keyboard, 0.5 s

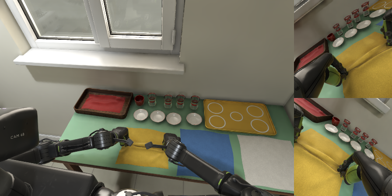R 51 806 440, -12 99 3, 12 -2 99, 0, tips 13 41 121, 25 45 124, 6 56 122, -10 43 56, -22 42 51. L -141 803 474, 12 99 -1, -22 2 -97, 0, tips 13 -38 123, 22 -41 122, 5 -49 125, -10 -43 56, -22 -42 51. Base. Camera 819, -3 71 70, 100 5 0

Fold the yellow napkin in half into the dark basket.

R> d1 r14 L> r15 w1 thumb -1 7 4 index 1 -4 2 middle 0 -3 2
